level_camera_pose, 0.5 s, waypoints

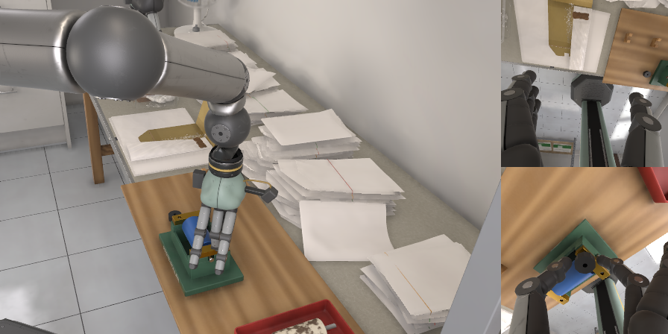R -14 615 739, 0 100 -1, -23 -1 -97, 35, tips 0 -28 145, 23 102 129, 0 25 146, -23 102 129. L -217 405 1177, 0 100 0, 48 0 -88, 126, tips 0 76 145, 23 -74 147, 0 -74 147, -23 -74 147. Base. Camera 726, 3 53 85, 100 -6 0
R496654435500600499477499403035t500500500i500500500m500500500r500500500 L446601544500600500548500412126t500500500i500500500m500500500r500500500 B500500500

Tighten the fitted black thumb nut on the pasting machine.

R496654435499600499542499409024t500507500m500494499
